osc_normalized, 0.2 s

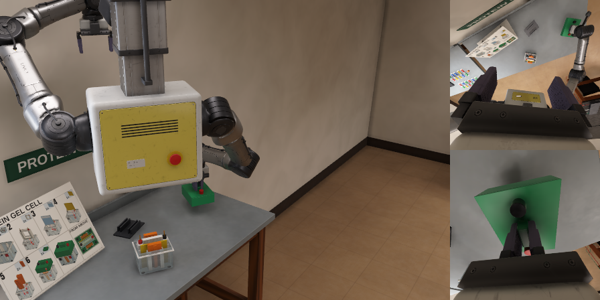R 543 -316 117, 1 0 -100, 8 -100 0, 16. L 460 81 781, 1 0 -100, 0 -100 0, 94. Base. Camera -1255 209 1069, 87 -32 -38, -34 -94 1

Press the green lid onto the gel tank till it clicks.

[-0.138, 0.082, 0.082, -0.008, 0.006, 0.404, 1.00, 0.000, 0.000, 0.000, 0.000, 0.000, 0.000, -1.00, 0.000, 0.000, 0.000]
